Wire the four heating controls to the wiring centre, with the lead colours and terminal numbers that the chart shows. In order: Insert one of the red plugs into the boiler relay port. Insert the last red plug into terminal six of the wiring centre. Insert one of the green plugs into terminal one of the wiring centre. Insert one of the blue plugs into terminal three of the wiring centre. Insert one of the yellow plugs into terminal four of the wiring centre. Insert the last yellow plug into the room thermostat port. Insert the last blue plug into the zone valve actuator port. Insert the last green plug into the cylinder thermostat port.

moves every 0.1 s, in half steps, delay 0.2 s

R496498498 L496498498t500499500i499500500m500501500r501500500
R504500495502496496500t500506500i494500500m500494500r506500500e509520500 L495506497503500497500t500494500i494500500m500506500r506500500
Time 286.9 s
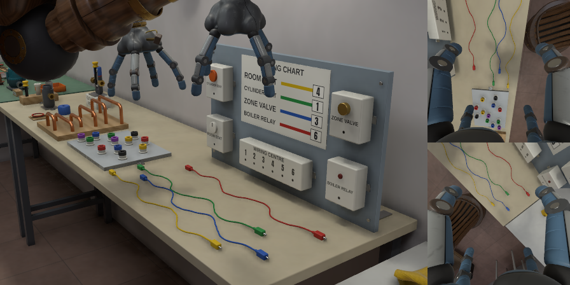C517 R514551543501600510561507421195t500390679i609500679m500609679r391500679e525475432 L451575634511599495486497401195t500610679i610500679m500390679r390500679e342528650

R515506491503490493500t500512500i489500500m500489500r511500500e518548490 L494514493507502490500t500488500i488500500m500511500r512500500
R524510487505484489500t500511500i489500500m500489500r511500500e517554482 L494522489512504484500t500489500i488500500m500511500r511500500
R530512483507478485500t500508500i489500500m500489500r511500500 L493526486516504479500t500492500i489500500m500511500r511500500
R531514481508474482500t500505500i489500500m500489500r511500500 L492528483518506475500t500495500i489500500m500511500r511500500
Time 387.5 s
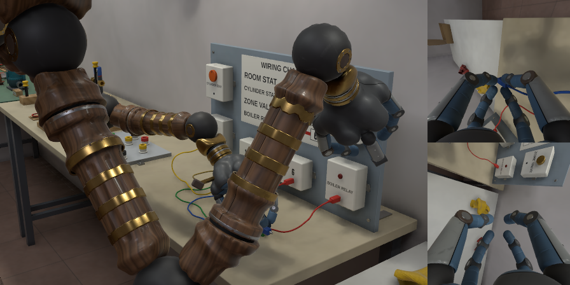C517 R571569479546566560584447493038t500471679i529500679m500528679r471500679e482608419 L530630528554566447417553482019t500522679i517500677m500483677r480499679e416595634

L513446510501464498500e511520466
L514448509499464497500e519516463
L514452509499462497500e527512462
L515452511501462498500
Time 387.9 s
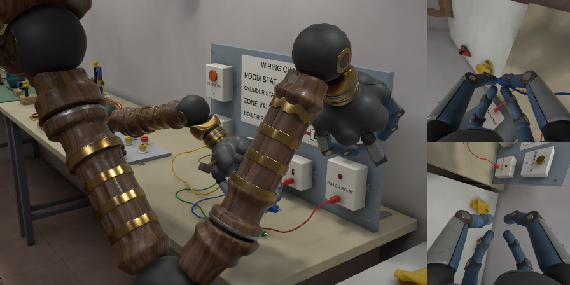C517 R571569479546566560584447493038t500471679i529500679m500528679r471500679e482608419 L534618530566566463425554461019t500522679i517500677m500483677r480499679e418599628

L516454509501464498500
L516456509500464500500
L517458510500462500500
L518458513501462498500e549480461
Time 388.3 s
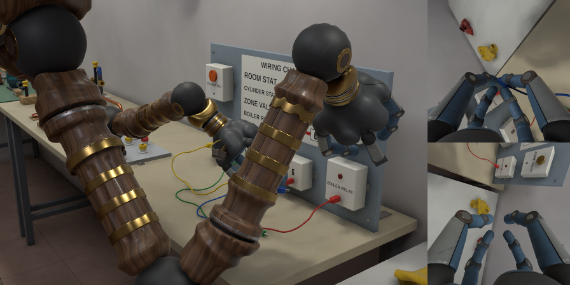C517 R571569479546566560584447493038t500471679i529500679m500528679r471500679e482608419 L538608533574565482439554442019t500522679i517500677m500483677r480499679e426599619

L520460514501464498500e550474464
L522460515501464498500e553474461
L522462515501464498500e555472457
L526462514503464499500e553468456
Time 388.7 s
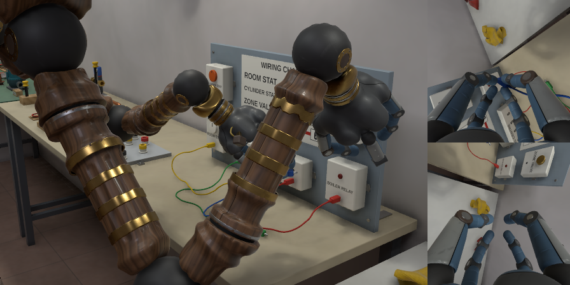C517 R571569479546566560584447493038t500471679i529500679m500528679r471500679e482608419 L543599537576565503457553427019t500522679i517500677m500483677r480499679e436595611

L529462518503464499500e553462456
L531466519501464498500e551462457
L536468523501464498500e549460456
L538468527501464498500e547458456
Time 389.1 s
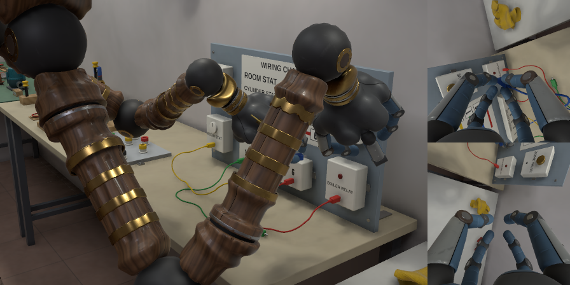C517 R571569478546566560584447493038t500471679i529500679m500528679r471500679e482608419 L550591541572565524478554419019t500522679i517500677m500483677r480499679e447588602

L542474528500466500500r503504498e543456458
L548478531500468500500e538456460
L548484533501474498500e531462470
L544490534501484498500e523470480
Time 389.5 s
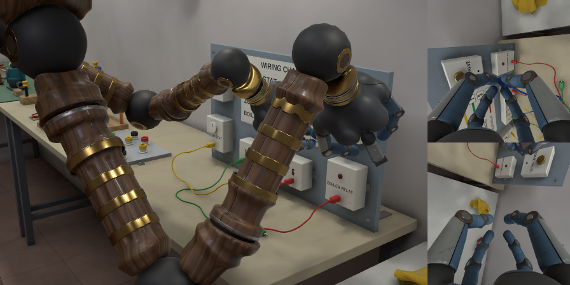C517 R571569479546566560584447493038t500471679i529500679m500528679r471500679e482608419 L559586548564565542501554416019t500522679i517500677m500483677r480499679e456578593

L538496528501492498500e513480491
L528498521e508486497
L512500512
hold
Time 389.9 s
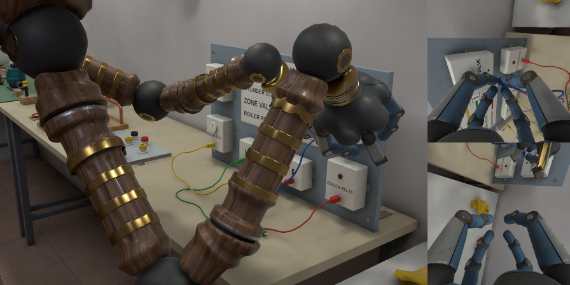C517 R571569479546566560584447493038t500471679i529500679m500528679r471500679e482608419 L569584554558564549511554417019t500522679i517500677m500483677r479499679e460573591

hold
hold
hold
hold
